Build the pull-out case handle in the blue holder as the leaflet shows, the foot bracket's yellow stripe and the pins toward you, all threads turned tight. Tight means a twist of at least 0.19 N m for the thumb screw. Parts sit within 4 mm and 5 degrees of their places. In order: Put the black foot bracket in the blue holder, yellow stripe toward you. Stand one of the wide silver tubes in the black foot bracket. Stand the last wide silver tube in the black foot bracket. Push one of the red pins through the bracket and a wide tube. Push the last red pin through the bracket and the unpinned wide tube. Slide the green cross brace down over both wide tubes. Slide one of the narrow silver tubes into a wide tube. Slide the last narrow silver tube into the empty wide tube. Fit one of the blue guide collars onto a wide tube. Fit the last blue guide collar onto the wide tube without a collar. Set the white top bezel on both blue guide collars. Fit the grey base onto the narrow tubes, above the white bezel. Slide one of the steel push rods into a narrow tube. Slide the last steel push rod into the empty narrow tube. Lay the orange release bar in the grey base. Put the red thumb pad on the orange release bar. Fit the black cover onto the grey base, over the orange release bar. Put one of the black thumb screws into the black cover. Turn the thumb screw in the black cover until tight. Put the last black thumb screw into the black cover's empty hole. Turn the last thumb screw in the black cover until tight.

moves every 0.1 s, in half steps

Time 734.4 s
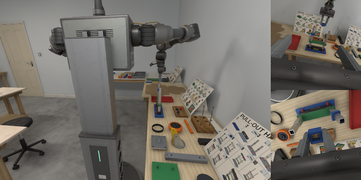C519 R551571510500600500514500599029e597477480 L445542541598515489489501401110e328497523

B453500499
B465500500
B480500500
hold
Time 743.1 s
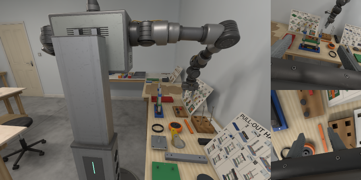C519 R600595473504597526599500486054e607488408 L444543526598515489489500401110e326497508

hold
R498506500e498508496 L500506500
R498520500e500522496 L500520500e500520500
R500534500e500536496 L500536500e500536500
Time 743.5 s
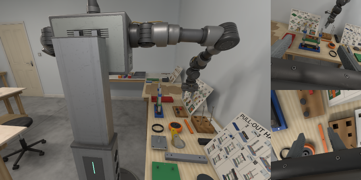C519 R600598473504597526599500486054e606490408 L444546526598516489489500401110e326499508

R500548500e500544502 L500548500e502546500
R500554500e500544506 L500554500e502550500
R500546502e500540504 L500548500e502544500
R500538500e500538500 L500540500e500538500
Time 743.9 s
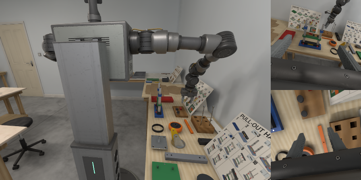C519 R600609473504597526599500487054e607499409 L444556526598515489489500401110e327509508

R500536500e500536498 L500536500e500536500
R500534498e500534498 L498532500e498534500
R500534500e500534498 L500532500e498534500
R500534498e500536496 L500534500e498536500
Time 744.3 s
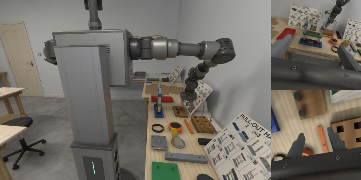C519 R600616473504597526599500487054e607507409 L444563526598516489489500401110e326516508

R500526500e499538488 L500528500e498532500
hold
hold
hold
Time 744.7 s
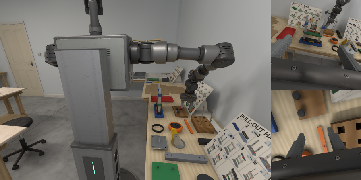C519 R600618473504597526599500486054e606511407 L444566526598515489489500401110e326520508

hold
hold
R502476500
R506450498
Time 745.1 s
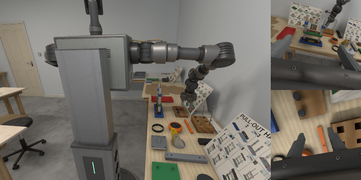C519 R600615473504597526599500487054e606511406 L444566527598516489489500401110e326520508

R523428488
R545422477
R572444465
R591472458
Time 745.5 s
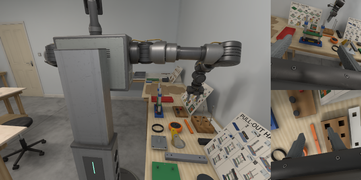C519 R611602467504597526599500486054e604510395 L443566526598515489489500401110e326520508

R601490453500500502500
R603498451
R603502451e497502492
R601504451e498502502
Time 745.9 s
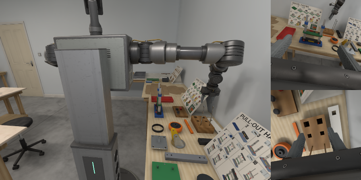C519 R633601457502596526599501487054e603509390 L444566526598516489489500401110e326520508

R597518453e505506518
R589538458
R564570474
R541594483
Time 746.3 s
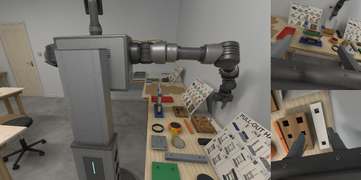C519 R649612450502597526599501487054e605510397 L444566526598516489489500401110e326520508

R520606495
R506608498
R496596500e503538580 Le500500498
R494580498e496550558
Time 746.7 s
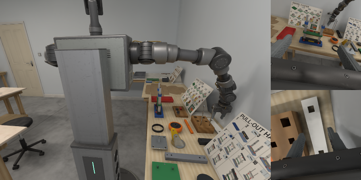C519 R651633450503597526599501487054e607516415 L444566526598516489489500401110e326520508

R494562496e494550534
R494540498e495536516
R496520500
hold
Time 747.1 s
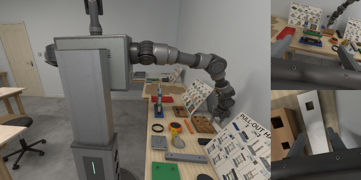C519 R651640449503597526599501487054e606524420 L444566526598516489489500401110e326520508

hold
R498520500500498498500
R498540500
R498542500
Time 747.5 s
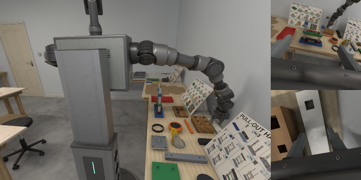C519 R650645449503597526599500488054e605528422 L444566526598516489489500401110e326520508

R500528500
R498514500
R498504500
hold
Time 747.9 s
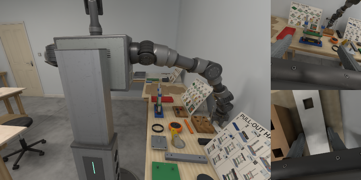C519 R650648449503597526599500488054e604532424 L444566526598516489489500401110e326520508

R500500500500498500460
R500500500500498500460
R500500498500500500460
hold
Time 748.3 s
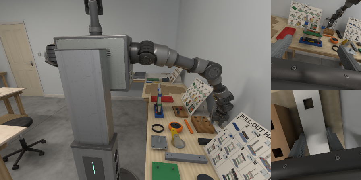C519 R650648449503597526599500488048e604532424 L444566526598516489489500401110e326520508

R500500500500500500490
R500500500500500500490
R500500500500500500490
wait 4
R500474500
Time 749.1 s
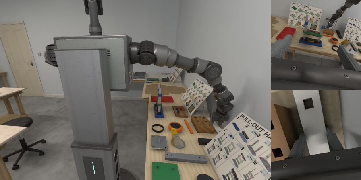C519 R650648449503596526599500488048e604533424 L444566526598516489489500401110e326520508

R500446500
R500416500
R498398498500500500500
R496388498
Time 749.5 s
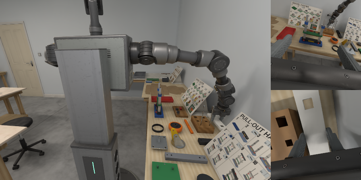C519 R650633449504596526599499488048e607517415 L444566526598516489489500401110e326520508

R496386498
R498388500e493448430
R500388500
R502388500
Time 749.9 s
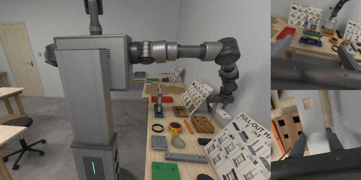C519 R650609449504597526599499488048e605505399 L444566526598515489489500401110e326520508

R500388502
R492388507
R479394513
R456414531
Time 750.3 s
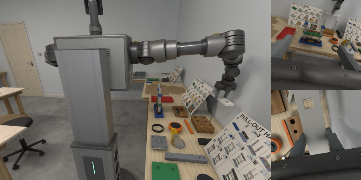C519 R648586450504597526599499488048e603498392 L444566526598515489489500401110e326520508

R433440547e495496484
R418468558
R412488564
R408498564
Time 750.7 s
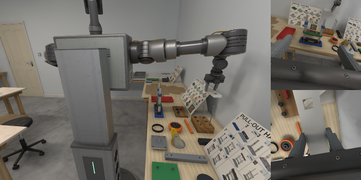C519 R632578461504597526599499488048e602498390 L444566526598515489489500401110e326520508

R408498564
R406500562
R408504562
R416524558
